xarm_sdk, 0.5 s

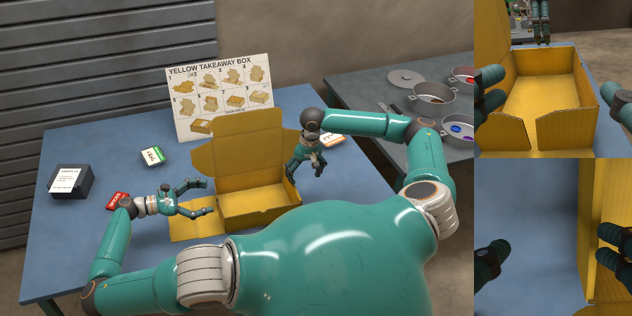R 461 -162 111, 0 0 -100, 4 100 0, 72, tips 0 -45 146, 12 44 146, -12 45 146. L 443 176 138, -3 -100 -6, -99 3 -12, 80, tips 0 49 145, 12 -47 147, -12 -48 146. Base. Camera -356 267 1029, 71 -18 -68, -27 -96 -3
right.set_servo_cartesian([461.1, -162.5, 111.2, 180.0, 0.1, 178.0])
right.set_gripper_position(487)
right.move_thumb(0.0, -45.0, 145.5)
right.move_index(11.5, 44.2, 146.5)
right.move_middle(-11.5, 44.6, 146.2)
left.set_servo_cartesian([443.1, 175.5, 138.0, -116.9, -82.5, -154.8])
left.set_gripper_position(539)
left.move_thumb(0.0, 49.3, 145.4)
left.move_index(11.5, -47.4, 146.6)
left.move_middle(-11.5, -48.3, 146.3)
base.move(0.0, 0.0, 0.0)

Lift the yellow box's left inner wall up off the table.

right.set_servo_cartesian([460.9, -164.2, 100.1, 180.0, 0.0, 178.0])
right.move_thumb(0.0, -45.1, 145.4)
right.move_index(11.5, 43.4, 146.4)
right.move_middle(-11.5, 44.5, 146.3)
left.set_servo_cartesian([442.3, 178.1, 137.0, -116.2, -82.7, -155.7])
left.move_thumb(0.0, 49.7, 145.4)
left.move_middle(-11.5, -47.9, 146.3)
base.move(0.1, 0.0, 0.0)
